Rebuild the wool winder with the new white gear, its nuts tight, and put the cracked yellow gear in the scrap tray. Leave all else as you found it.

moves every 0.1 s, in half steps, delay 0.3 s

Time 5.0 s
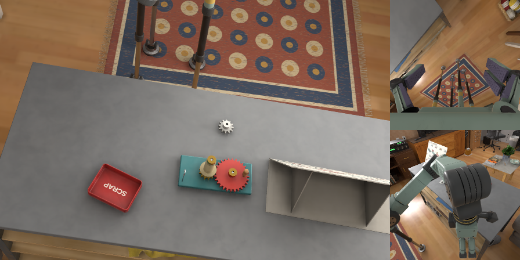C560 R420799552500600499434501575120e497769517

hold
B504502500
B515508500
B529516500
B541522500
B548525500
B549526500
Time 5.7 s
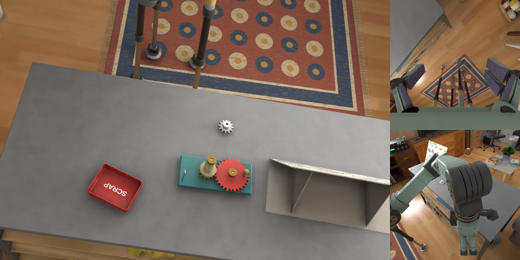C560 R422798547500600498434501575120e498769511

B544524500
B532518500
B517509500
hold
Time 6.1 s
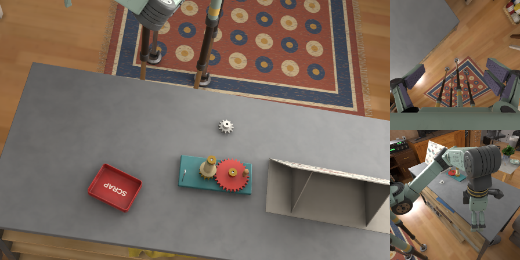C560 R427799524500600499434501575120e504769489

hold
hold
hold
hold
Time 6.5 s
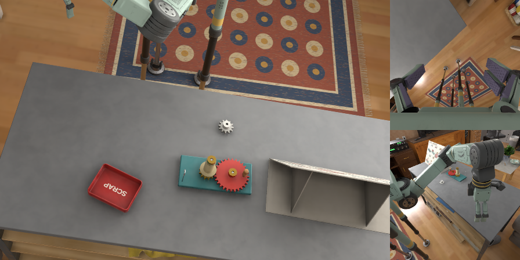C560 R428799520500600499434501575120e505770484

hold
hold
R513502489497506505460
R526504477493514511460
R541506464493522515460
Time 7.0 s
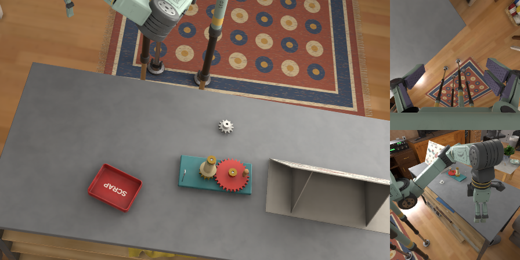C560 R429799520500600499434501575120e505769485

R551508456491526512500
R564510443488534509500e593526478
R577512434484540507500e607520488
R584512429483542502460e620516497
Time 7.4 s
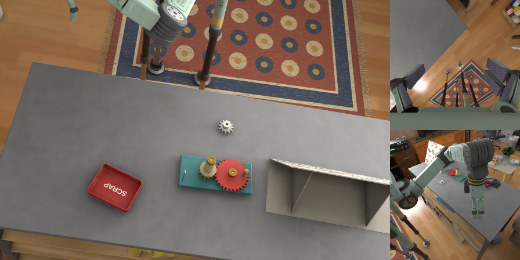C560 R435800514491599495443500582120e517774480

R586514428482542500460e621514507
R587514426480542497460e623506520
R586512428479542493460e612512524
R587512426480542489460e605510532
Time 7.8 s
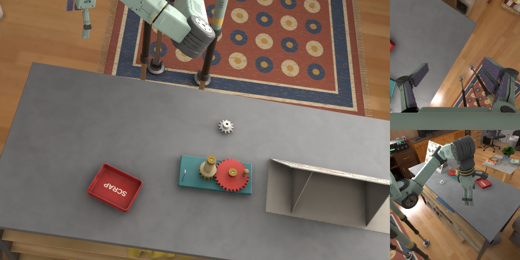C560 R451802500484598487468507595101e541778479

R587514426480542487466e603504542
R587514426481542485500e594506544
R586512428481542483500e586506546
R584514429486540480500e574506546
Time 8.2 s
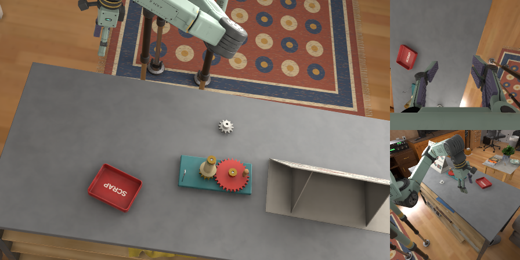C560 R469805485483596478498522598064e564780485

R586514428486540478500e564514541
R586512430488540479500e556506544
R586514428491542477500e550508540
R586512428495540476500e540512532
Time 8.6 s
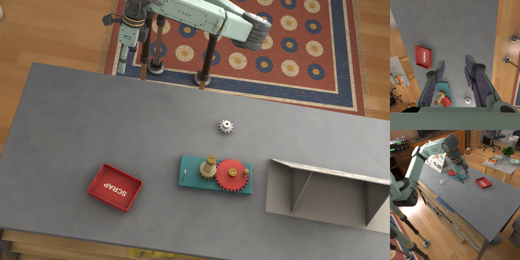C560 R487808470487595472530531590044e581782494

R586514428498542475500e533500534
R588514428499542477500e528498531
R588512430501542478500
R584514429504540481500
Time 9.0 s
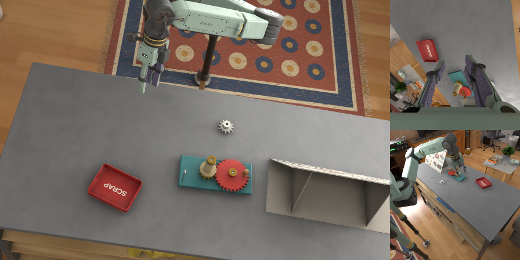C560 R505811454493595470560528575044e590784502

R585516427506542481500
R586514428508542481500e504490509
R586512430510542484500e497480505
R584512431511542486500
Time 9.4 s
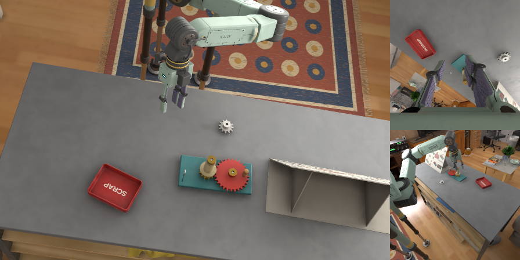C560 R523814439498596473583516554044e593787504

R579514432513542489500
R569512442512536491500
R551508456513528495500
R534506469515520497500
